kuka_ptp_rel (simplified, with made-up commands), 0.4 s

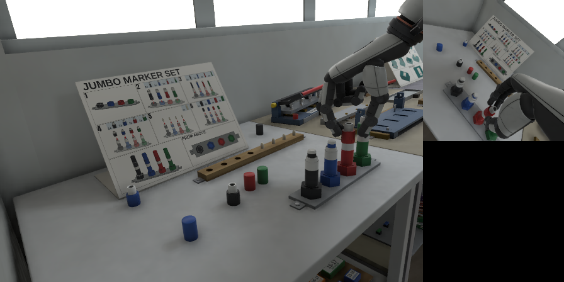R joints 7 -20 127 15 52 -64, 485 42 967, 0 -1 -100, 88 47 -1, 29, tips 22 42 176, 34 91 178, 8 92 178, -14 57 94, -30 55 85. Torso joints 376. Base. Camera 60 553 1167, 87 -37 -32, -42 -90 -10

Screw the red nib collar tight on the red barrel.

PTP_REL {A1 4.92, A2 8.80, A3 -7.30, A4 3.57, A5 18.67, A6 -36.87}
GRIP(28.2)
